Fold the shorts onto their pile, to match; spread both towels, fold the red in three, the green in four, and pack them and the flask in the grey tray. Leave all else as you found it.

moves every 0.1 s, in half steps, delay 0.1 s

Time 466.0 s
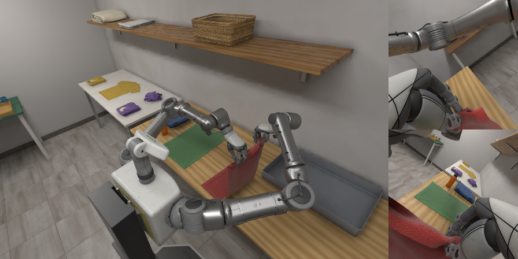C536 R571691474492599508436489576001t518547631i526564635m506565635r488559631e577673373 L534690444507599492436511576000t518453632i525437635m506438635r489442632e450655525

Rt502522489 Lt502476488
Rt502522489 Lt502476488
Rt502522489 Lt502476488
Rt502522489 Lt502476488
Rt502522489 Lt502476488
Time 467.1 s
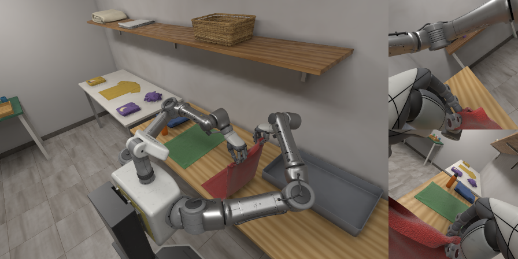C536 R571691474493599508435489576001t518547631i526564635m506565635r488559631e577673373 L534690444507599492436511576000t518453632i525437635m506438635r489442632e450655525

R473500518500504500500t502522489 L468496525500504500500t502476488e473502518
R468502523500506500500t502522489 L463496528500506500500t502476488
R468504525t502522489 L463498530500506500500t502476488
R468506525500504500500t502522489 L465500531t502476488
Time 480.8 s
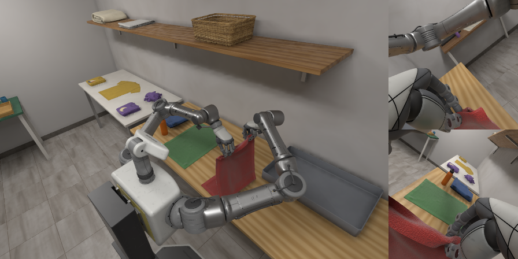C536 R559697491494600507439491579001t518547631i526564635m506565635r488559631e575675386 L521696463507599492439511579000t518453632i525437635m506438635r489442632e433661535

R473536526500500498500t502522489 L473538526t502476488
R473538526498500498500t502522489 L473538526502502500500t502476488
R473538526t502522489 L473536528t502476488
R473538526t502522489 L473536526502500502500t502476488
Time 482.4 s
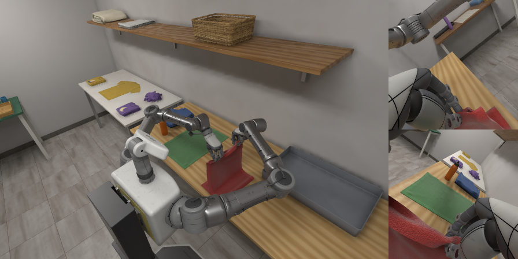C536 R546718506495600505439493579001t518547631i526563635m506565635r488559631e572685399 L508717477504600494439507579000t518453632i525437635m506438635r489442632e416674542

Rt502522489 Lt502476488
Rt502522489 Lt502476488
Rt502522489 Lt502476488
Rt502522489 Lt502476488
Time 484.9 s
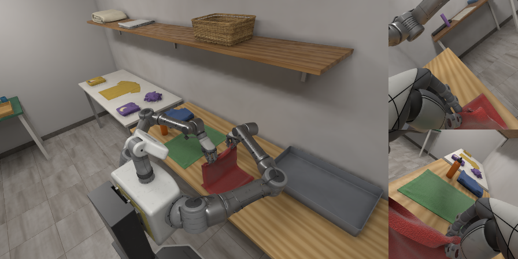C536 R538731515496600505439493579001t518547631i526563635m506565635r488559631e568692407 L500730486505600494439508579000t518453632i525437635m506438635r489442632e404680544

R478526521t502522489 L478526521502500502500t502476488
R478526521498500500500t502522489 L478526521502500502500t502476488
R481522519498500498500t502522489 L481524517t502476488
R484516514t502522489 L484518514502500500500t502476488
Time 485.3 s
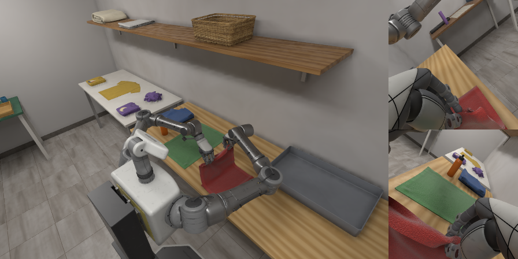C536 R533737520496600504439494579001t518547631i526563635m506565635r488559631e565695413 L496736491504600495439506579000t518453632i525437635m506438635r489442632e398682544

R491512503t502522489 L491512505t502476488e496500501
R502508490t502522489 L502508490t502476488
R511510480t502522489e508500485 L512510478t502476488
R519512473t502522489e511502480 L519516471t502476488
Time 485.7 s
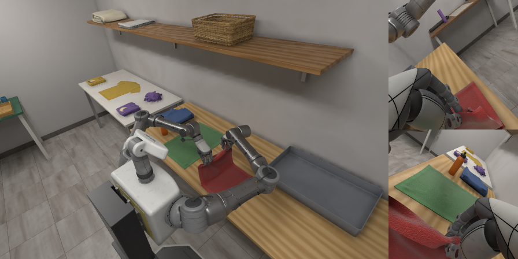C536 R531740521497600504439495579001t518547631i526563635m506565635r488559631e563697414 L494739493504600495439506579000t518453632i525437635m506438635r489442632e396683544

R521518469t502522489 L521520469t502476488
R519522469t502522489 L519524469t502476488
R519524469t502522489 L517526470t502476488
R519526471t502522489 L517526470t502476488
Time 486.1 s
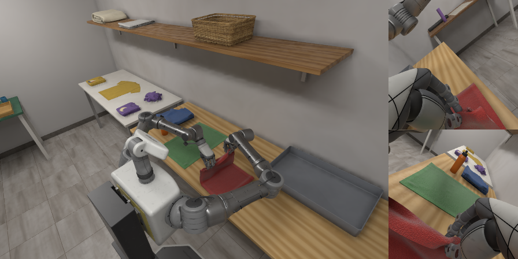C536 R535744516497600504439495579001t518547631i526563635m506565635r488559631e566698409 L498743487503600495439506579000t518453632i525437635m506438635r489442632e402686544

R517528472t502522489 L519528473t502476488
R518530475t502522489 L518530475t502476488
R516530476t502522489 L516532474t502476488
R516532476t502522489 L516532476t502476488
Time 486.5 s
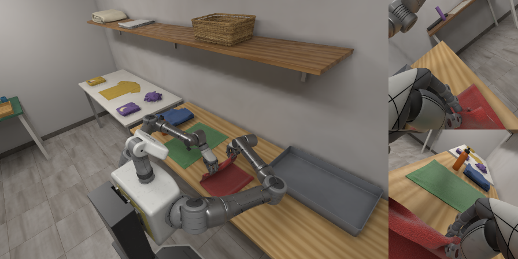C536 R539750511497600504439495579001t518547631i526563635m506565635r488559631e568702403 L502749482503600495439505579000t518453632i525437635m506438635r489442632e408691543

R516532474t502522489 L516532474t502476488
R516532474t502522489 L516532474t502476488
R516530474t502522489 L516532474t502476488
R516530474t502522489 L516530474t502476488
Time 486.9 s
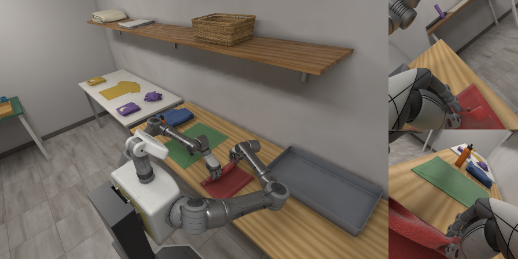C536 R543757506497600504439495579001t518547631i526563635m506565635r488559631e569705398 L505756477503600495439505579000t518453632i525437635m506438635r489442632e414697542

R518530475t502522489 L516532476t502476488
R516530476t502522489 L516532476t502476488
R516530476t502522489 L516530474t502476488
R516530476t502522489 L516530474t502476488
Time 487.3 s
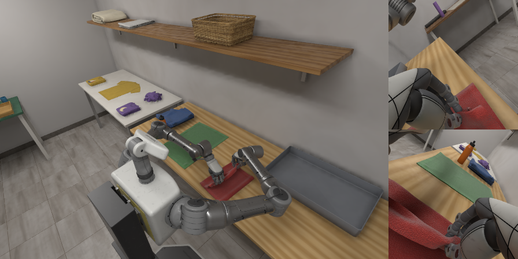C536 R547763501497600504439495579001t518547631i526563635m506565635r488559631e570709393 L509763472503600495439505579000t518453632i525437635m506438635r489442632e419704540

R518530475t502522489 L516530474t502476488
R519528473t502522489 L516528474t502476488
R516524474t502522489 L516522476t502476488
R511516480t502522489 L511516480t502476488
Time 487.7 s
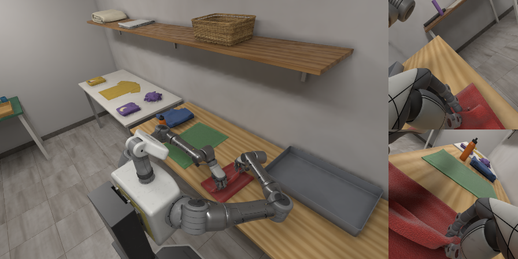C536 R551770496497600504439495579001t518547631i526563635m506565635r488559631e570712389 L513770468503600495439505579000t518453632i525437635m506438635r489442632e424709537

R506508487t502522489e502496498 L506510487t502476488
R501504494t502522489e501494504 Lt502476488
Rt502522489e499500506 L498500498t502476488
Rt502522489 Lt502476488
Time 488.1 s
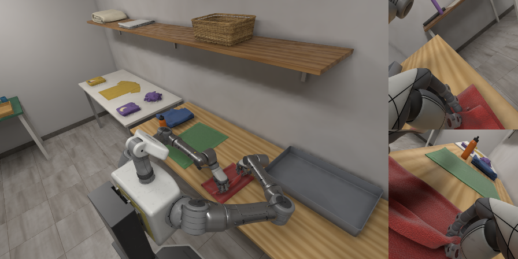C536 R553772493497600504439495579001t518547631i526563635m506565635r488559631e571712386 L515772465503600496439505579000t518453632i525437635m506438635r489442632e427712535

Rt502522489 Lt502476488
Rt502522489 Lt502476488
Rt502522489 Lt502476488
Rt502522489 Lt502476488
Rt502522489 Lt502476488
Rt502522489 L496498499t502476488
Rt502522489 Lt502476488
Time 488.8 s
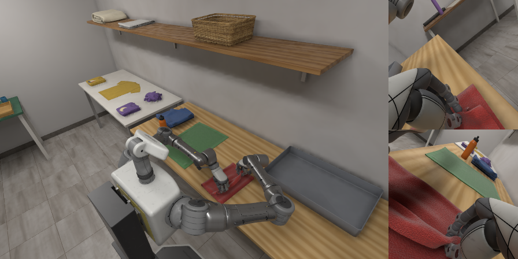C536 R553773493497600504439495579001t518547631i526563635m506565635r488559631e571712386 L515772465503600496439506579000t518453632i525437635m506438635r489442632e427712535

Rt502522489 L498498500t502476488
Rt502522489 Lt502476488
R498496500498500500500t502522489 Lt502476488
R498496500496500497500t502522489 L498498500498500498500t502476488
R498494500493500495500t502522489 L498498498495500495500t502476488e493498503
R498494498489500492500t502522489 L498496498489500492500t502476488e485502504
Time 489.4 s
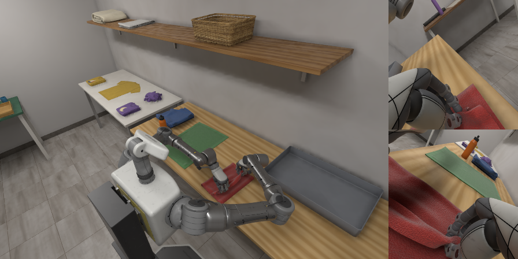C536 R553772494497600503439496579001t518547631i526563635m506565635r488559631e571712387 L515772465504600495439506579000t518453632i525437635m506438635r489442632e426712535

R498492498486500488500t502522489 L498496498487500490500t502476488
R498494500484500487500t502522489 L498496498485500490500t502476488
R496494499484500487500t502523489 L496498497485500490500t502476488
R498496498484500487500t502523489 L498498498485500490500t502476488
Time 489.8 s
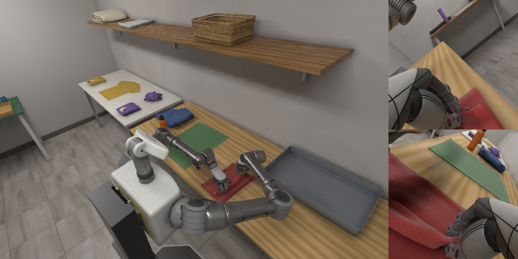C536 R553772493504600494439508579001t518547631i526563635m506565635r488559631e571708391 L515772464510599487440516578000t518453632i525437635m506438635r489442632e422714536

R498498498484500487500t502523489 L498500498486500488500t502476488
R498500498484500487500t502523489 L498502498486500488500t502476488
R496502499484500487500t502523489 L498502498486500488500t502476488
R496504499484500487500t502523489m500490496 L498506498484500487500t502476488
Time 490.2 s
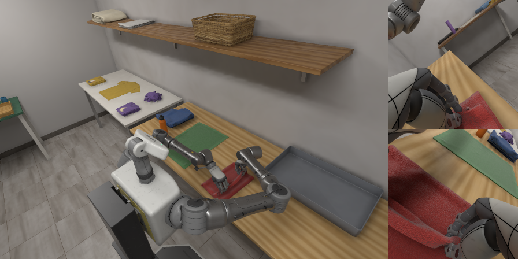C536 R553772492513598482440522577001t518547632i526563635m506565635r488559631e570705397 L515772464518596477442529576000t518452632i525437635m506438635r489442632e417717536

R498506498484500487500t502523489 L498508498484500487500t502476488
R496506497487500490500t502523489r500499500 L496508499487500490500t502476488
R498504500491500492500t502523488i496482493 L498506498491500492500t502476488
R498502498495500495500t502523488 Lt502476488
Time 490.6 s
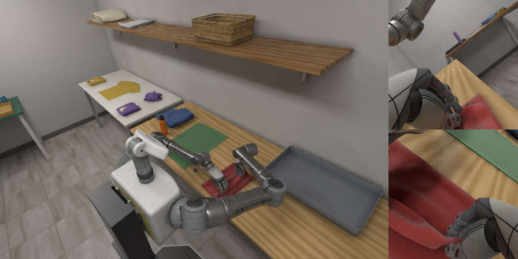C536 R553773492521594472443535574001t518547632i526563635m507565635r488559631e568703403 L516773463526591467445542572000t518452632i525437635m506438635r489442632e413721535

Rt502524488 L499500496498500500500t502476488
Rt502524488 Lt502476488
Rt502524488 Lt502476488
Rt502524488 Lt502476488
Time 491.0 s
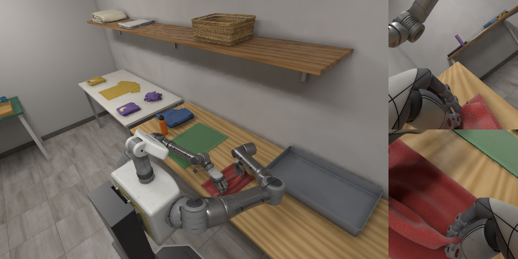C536 R553773492523593470443538573001t518546632i526563635m507565635r488559631e567702404 L516774463527590465445544571000t518452632i525437635m506437635r489442632e412722535

Rt502524488 Lt502476488
R500500498t502524488 Lt502476488
Rt502524488 L499498496t502476488
Rt502524488 Lt502476488
Rt502524488 Lt502476488
Rt502524488 Lt502476488
Rt502524488 Lt502476488
R498500498t502521490i496484494 L498500498t502479490i497517493m500508496
Rt500509496i497491497m500495498r500503500 Lt500492496i498510496m500504498r500497500
Rt498494502i499500500m500500499r500507500 L498500498t498507501i499501499m500499499r500494500
Rt498487502i500505500m500504500r500509500 Lt497515502i500495500m500494500r500492499
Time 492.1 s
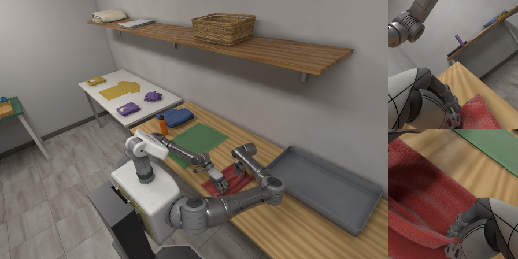C536 R553774492523593470443538573001t518546632i525563635m507564635r488559631e567703404 L516774463527590465446544571000t518452632i525437635m506437635r489441632e412723535

Rt497486502i500506500m500504500r500507500 Lt497516502i500494500m500494500r500492500
Rt498489501m500504501 Lt498512502r500495500
Rt499496501 Lt499507501i500498500
Rt500501500i501503500 Lt499505501
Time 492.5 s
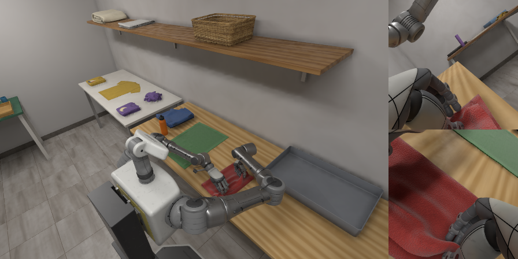C536 R553774492523593470443538573019t516532634i524567635m507568635r488568631e567703404 L516774463527590465446544571018t516466633i525432635m506432635r489432632e412723535

Rt500499500i501506501m500505501r500504500 Lt499509501i500497500m500497500r500496500
R498500500i501507501
Rm500505500 Lt498509501
Ri500505500m500504500
